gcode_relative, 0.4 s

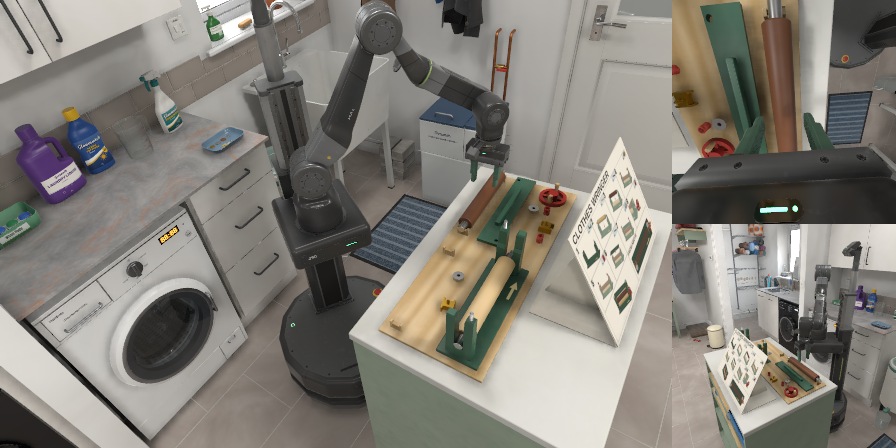R 227 479 109, 0 0 -100, -82 -57 0, 54. Base. Camera 1128 -175 937, -74 15 -66, 33 93 -15

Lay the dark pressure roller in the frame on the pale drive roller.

G91 G1 X0.6 Y1.1 Z-52.7 A0.3 B-0.4 C0.0 S53.5
